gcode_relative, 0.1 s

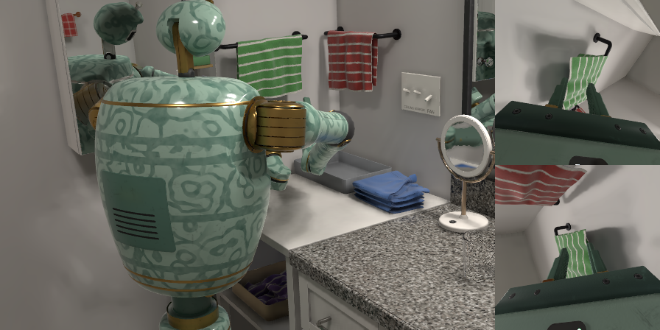R 677 26 1126, 59 44 68, 34 62 -70, 35. L 525 107 1114, 49 54 69, -35 -60 72, 36. Base. Camera -1046 -886 1508, 80 53 -28, 53 -84 -7

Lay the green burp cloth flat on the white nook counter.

M100 (base) 0.0 0.1 0.2
